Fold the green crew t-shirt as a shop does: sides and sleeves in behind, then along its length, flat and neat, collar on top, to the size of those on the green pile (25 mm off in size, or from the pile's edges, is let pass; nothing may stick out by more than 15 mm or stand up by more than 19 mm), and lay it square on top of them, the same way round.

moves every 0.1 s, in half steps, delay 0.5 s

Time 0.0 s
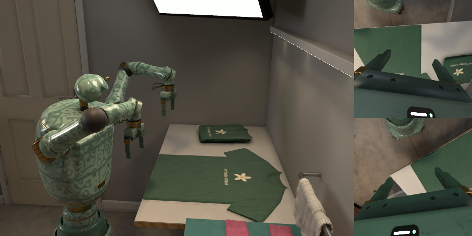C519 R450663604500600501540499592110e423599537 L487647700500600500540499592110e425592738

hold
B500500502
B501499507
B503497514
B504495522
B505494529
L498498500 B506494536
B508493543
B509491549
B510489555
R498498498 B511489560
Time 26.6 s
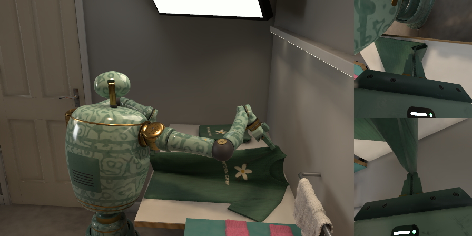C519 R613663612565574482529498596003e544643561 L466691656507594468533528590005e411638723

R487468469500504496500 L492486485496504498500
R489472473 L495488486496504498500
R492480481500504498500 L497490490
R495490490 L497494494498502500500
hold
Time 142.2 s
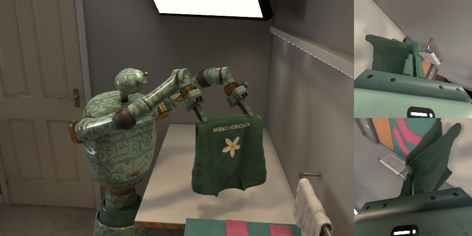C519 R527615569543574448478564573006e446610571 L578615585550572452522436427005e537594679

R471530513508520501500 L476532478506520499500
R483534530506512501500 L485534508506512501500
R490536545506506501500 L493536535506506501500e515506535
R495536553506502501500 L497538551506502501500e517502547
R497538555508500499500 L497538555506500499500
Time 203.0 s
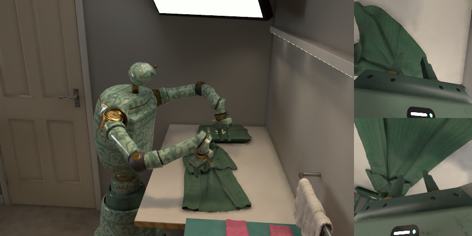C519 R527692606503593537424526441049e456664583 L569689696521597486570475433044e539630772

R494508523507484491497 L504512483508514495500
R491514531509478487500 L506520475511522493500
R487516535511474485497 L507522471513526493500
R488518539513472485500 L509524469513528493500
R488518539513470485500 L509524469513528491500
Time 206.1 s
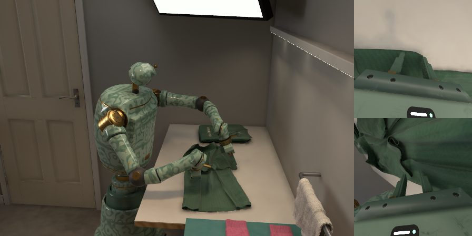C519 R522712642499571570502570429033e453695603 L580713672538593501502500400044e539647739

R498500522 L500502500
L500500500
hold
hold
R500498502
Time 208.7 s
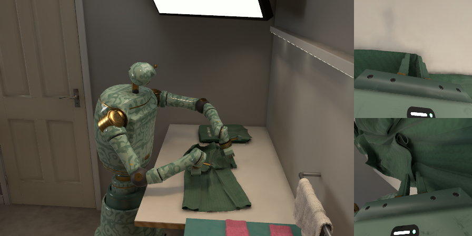C519 R522714652499571571502571429013e454698607 L580718674538593500501499400013e539650741

hold
R500500500
hold
hold
hold
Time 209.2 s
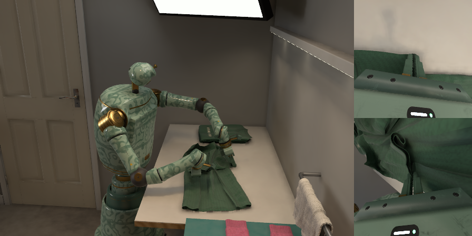C519 R522715651499571571502571429004e453698607 L580718676538593500501500400005e540650742

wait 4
R496486502496502502500 L506490503500496498500
R490468505490506505500 L512476503497494494500e502480502
R483452508487510507500 L519462504497492492500
R475444511483512510500e507470471 L519454506495488490500
R471446515481516512500 L521456506491484489500
R470450517481520514500 L523462508489482489500
R468452517481522514500 L525464508489480489500
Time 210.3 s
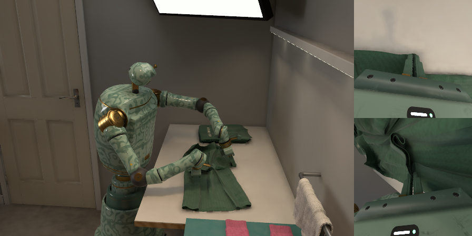C519 R521713651499572569500569428004e454696606 L581717676539592501503499400005e540648743

R468452517481522514500 L525466508489480489500
R468452519481522514500 L525466510489480487500
R470454519481522514500 L523464510489480487500
R473462515485518512500 L517470506491484491500
R481472510489512509500 L513480505493488493500
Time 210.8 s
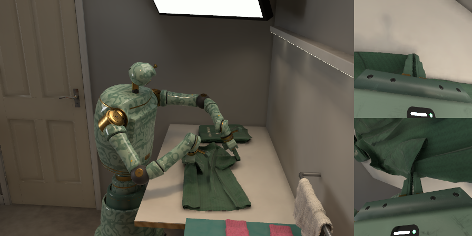C519 R515701654500582558484557419004e455689599 L586707677546589500514493401005e540643745

R490484505494506505500 L508490503
R496494502 L502496502
L500498500500498500500
L498498500
L498498500500500500500
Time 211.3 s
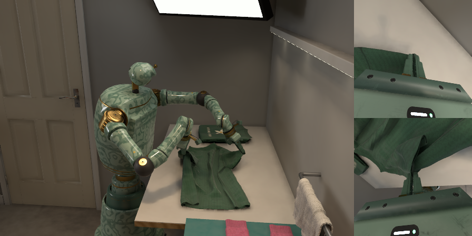C519 R508689659500590543462540416004e461674592 L592699679555584500530481407005e541640746

hold
hold
hold
hold
R494504501496504504500 L511502507496494496500
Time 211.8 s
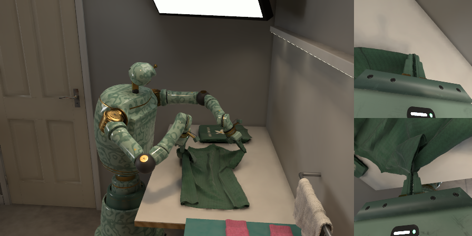C519 R506688660500591541459537417004e462671591 L593697680556583501533479408005e541639746

R486510499495508507500 L523502514491488493500
R480514498493512509500 L536504521487484489500
R476518496491514513500 L543504524483482488500
R476520496491514513500 L547506526483480486500
R476520496491514513500 L549506525483478486500
R473520495491514513500 L547508526483478486500
R473522495489516513500 L547510524483480486500
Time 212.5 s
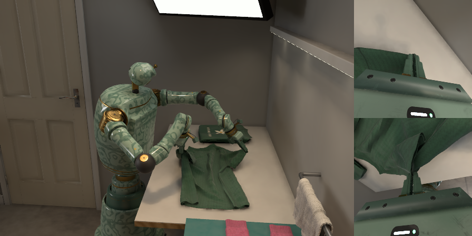C519 R504690659498592538454533418004e462670590 L598698682560580501538472412005e541641748

R473526495487516511500 L545516524483482486500
R473530493487516511500e492506497 L540522522483484488500
R475532490489518509500 L540526522483486490495
R475532490489518509500 L540524520485486489500
R479526492489514509500 L532520517487488491500
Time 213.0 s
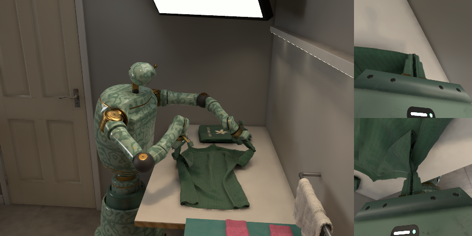C519 R497695658491595531439519423004e460668588 L611700689569572501549454426005e541645751

R483518496491510507500 L521514512491492493500
R490508499 L511506507494496497500
R496502500 L502502502498498498500
hold
hold
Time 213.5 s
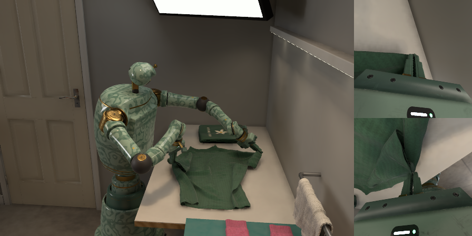C519 R491704656486597522427505432004e458669587 L622707694575566501554440441003e540651751

hold
R498498500500502500500
hold
hold
hold
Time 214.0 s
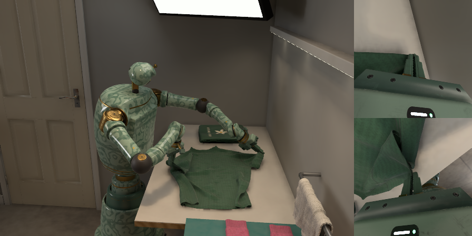C519 R490705656486597520426503433004e458669587 L623708695577564502554437443003e540652750

R493492507
R483484516498502502500
R476478522498506504500
R473472527497506506500
R469470529497506506500
R469470529499508506500
R471470529499508506500
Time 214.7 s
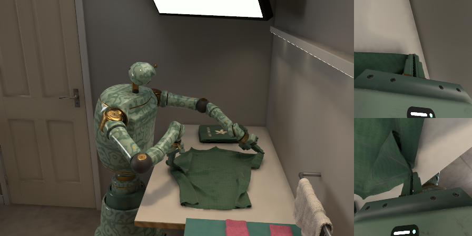C519 R490704656486597520425503434004e458669587 L623708695577564502554437443003e540652750

R471470529497506506500
R475470535496506504500
R480472538498508504500
R482472540498508504500e535478529
R484472540496506504500 Le502492500
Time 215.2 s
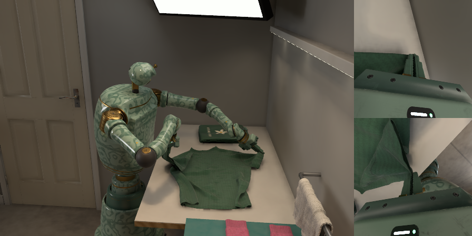C519 R482697664482597519421497439004e465660589 L623708695577564502554437443003e540652750

R484472540496506504500
R484474540498508504500
R485478532498506504500
R488484523
R495492513500502500500
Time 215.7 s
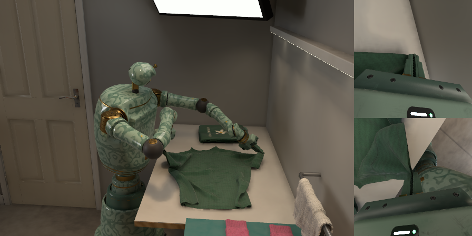C519 R476689673479596517417492444004e475652596 L623708695577564502554437443003e540652750

hold
R498498500
hold
hold
hold
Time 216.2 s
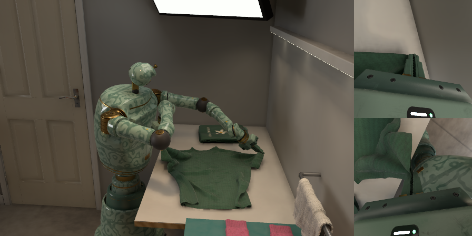C519 R473684681477596516415488448004e480647602 L623708695577564502554437443003e540651750

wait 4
R514490503500506500500
R531482505500512498500
R545472508498516496500
R551468507498520496500
R557466508497522494500
R557466508497522494500e507474511
